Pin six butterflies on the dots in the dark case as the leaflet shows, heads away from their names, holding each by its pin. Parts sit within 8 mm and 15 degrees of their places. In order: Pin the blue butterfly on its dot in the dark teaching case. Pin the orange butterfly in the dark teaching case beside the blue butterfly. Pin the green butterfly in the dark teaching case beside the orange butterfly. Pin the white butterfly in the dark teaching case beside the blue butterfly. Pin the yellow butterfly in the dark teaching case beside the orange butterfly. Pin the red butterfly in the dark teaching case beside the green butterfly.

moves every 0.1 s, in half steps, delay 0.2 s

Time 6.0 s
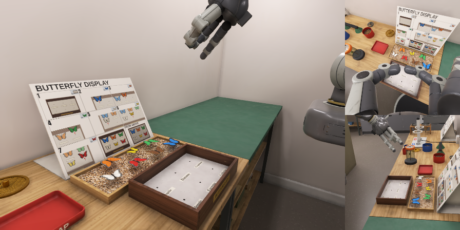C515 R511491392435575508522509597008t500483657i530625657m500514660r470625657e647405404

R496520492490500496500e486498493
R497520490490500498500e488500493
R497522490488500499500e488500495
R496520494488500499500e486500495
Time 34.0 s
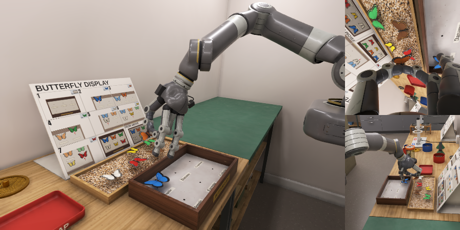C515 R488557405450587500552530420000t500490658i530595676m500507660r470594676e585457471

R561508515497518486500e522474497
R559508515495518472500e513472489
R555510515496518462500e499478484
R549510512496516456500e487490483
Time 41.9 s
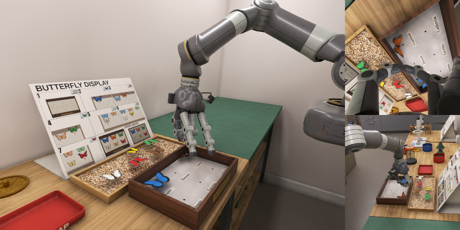C515 R512564411494600498540501408000t500487664i530625657m500510662r470625657e586454470

Rm500497501
hold
Rm500497501
hold
Rm500497501
Rt500492506m500507507
Rt500468514m500529515
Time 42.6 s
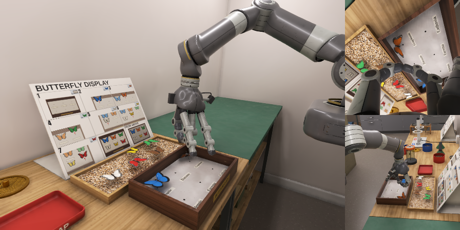C515 R512564411494600498540501408000t500490667i530625657m500510666r470625657e586454470

Rt500438513m500563515
Rt500429504m500569506
Rt500445497m500550498
Rm500528494
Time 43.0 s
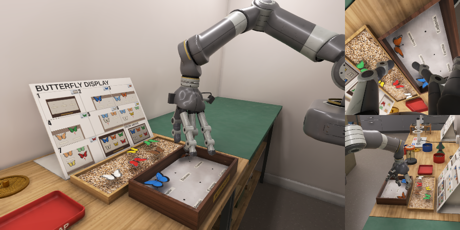C515 R512564411494600498540501408074t500453683i530625657m500550684r470625657e586454470

Rt500484495
hold
Rt500500498m500497499
R502500500502496500500t500510499m500489500
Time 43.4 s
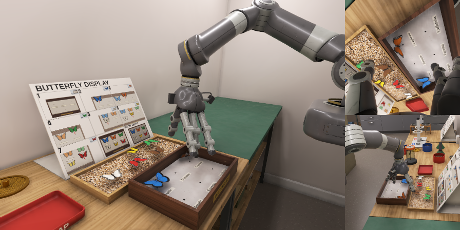C515 R512564411494600498540501408152t500411677i530625657m500589678r470625657e586454470

R502498500502490500500m500488500
R502496502500482502500t500511499m500489500
R504496504500474504500t500508499m500489499
R506498506502462504500t500507500m500489500e511522523
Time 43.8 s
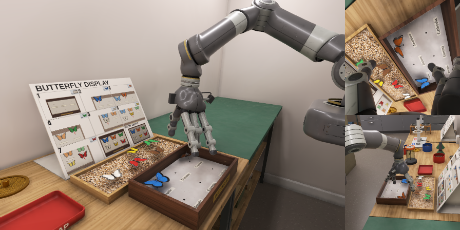C515 R512563410493600498545502411137t500419676i530625657m500578679r470625657e586454470

R506496506504454504500t500506500m500489500
R506496506504452504500t500506500m500488500e515526527
R508496508504450506500t500507500m500488500
R508496508504450506500t500508500m500489500e517528525
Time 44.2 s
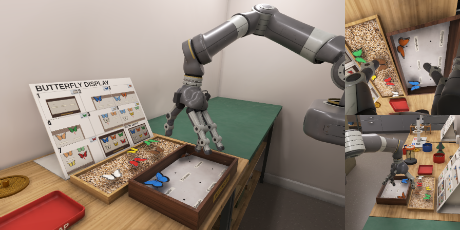C515 R513562412491600498570505428116t500427676i530625657m500566678r470625657e588458474

R506496506506450504500t500509500m500488500e513528523
R506498506506450504500t500509500m500488500
R506498506506450506500t500509500m500488500e515530523
R506498506506450506500t500509500m500488500
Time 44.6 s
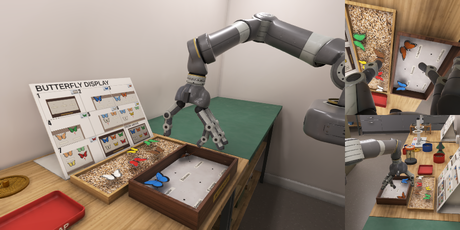C515 R515562413488599497592510461094t500435676i530625657m500552678r470625657e592464480

R506502508506450506500t500509500m500488500e515534521
R506504506506450506500t500510500m500488500e515538521
R508504508508450506500t500509500m500488500
R508506506508450506500t500511500m500488500e513534517
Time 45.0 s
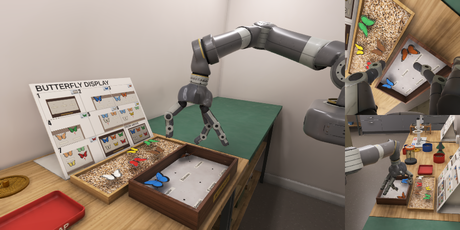C515 R516562415484599496599516500070t500444676i530625657m500538678r470625657e595471485

R506508506508450506500t500512500m500488500e513544519
R506510506508450506500t500512500m500487500e513542517
R506510508510450506500t500512500m500489500e513538515
R506510506510452506500t500513500m500494500e511540513
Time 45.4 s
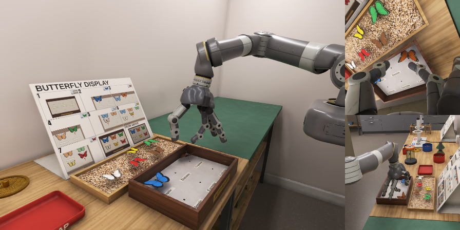C515 R517563416481598495590519539045t500456676i530625657m500524678r470625657e598480489

R506510506510452506500t500513499m500496499
R506512506508456506500t500514499
R506510506508462506500t500513500m500499500e514532509
R504508504508468504500t500506500m500499500e512528509
